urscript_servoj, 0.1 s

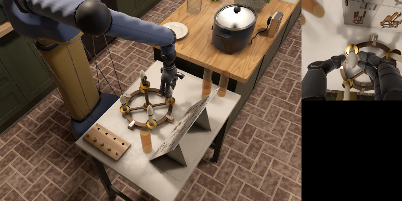R joints 104 19 -133 102 -51 5 -96, 739 -90 129, 1 0 -100, -8 -100 0, 34, tips 0 -29 177, 15 28 178, -15 27 178. Torso joints 841. Base. Camera 1180 -1000 1255, -34 54 -77, 88 46 -7
servoj([1.8204, 0.3395, -2.3164, 1.7862, -0.8841, 0.0809, -1.6715])
rq_move(198)
set_thumb([0.000, -0.029, 0.177])
set_index([0.015, 0.028, 0.178])
set_middle([-0.015, 0.027, 0.178])
set_torso([0.841])
set_base([0.000, 0.000, 0.0000])

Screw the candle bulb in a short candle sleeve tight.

servoj([1.8615, 0.3052, -2.3884, 1.7909, -0.8091, 0.1140, -2.1085])
set_base([0.000, 0.000, 0.0002])
